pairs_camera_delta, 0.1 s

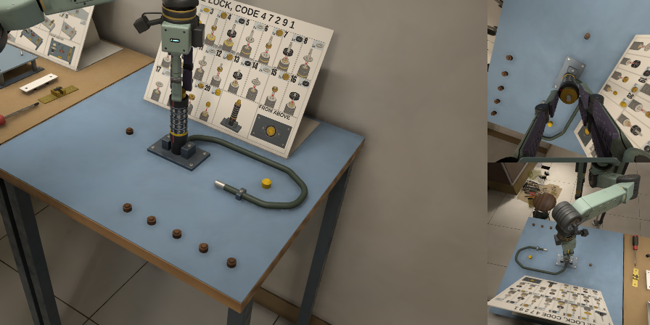R -133 -155 1014, -8 79 61, 9 -60 79, 35. Base. Camera 679, 8 -79 -61

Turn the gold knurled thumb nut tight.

position x=+0 y=+0 z=+0 rotation rx=+1.0 ry=-9.0 rz=-7.0 | base forward=+0 left=+0 turn_left=+0.0
